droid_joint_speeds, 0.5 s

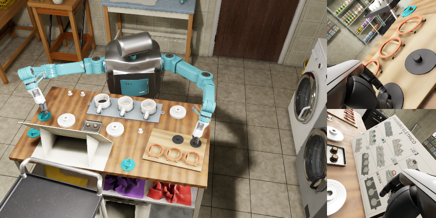R joints 118 81 -58 79 100 -94 -24, 531 -521 151, 0 0 -100, 90 43 0, 34, tips 15 13 124, 15 80 125, 7 44 74. L joints 116 45 -83 60 97 -64 -17, 739 332 31, 0 0 -100, -87 49 0, 6, tips 15 -32 124, 16 -62 125, 6 -44 75. Torso joints 84. Base. Camera 1805 5 1418, -69 9 -72, 10 99 2

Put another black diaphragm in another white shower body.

[0.00, 0.00, 0.00, 0.00, 0.00, 0.00, 0.00, 0.65, 0.000, 0.000, 0.000, 0.000, 0.000, 0.000, 0.000, 0.000, 0.000, 0.02, 0.00, 0.00, 0.00, 0.00, -0.02, 0.01, 1.00, 0.002, -0.021, -0.007, 0.003, 0.022, -0.007, 0.000, 0.000, -0.005, 0.000, 0.000, 0.000, 0.000]
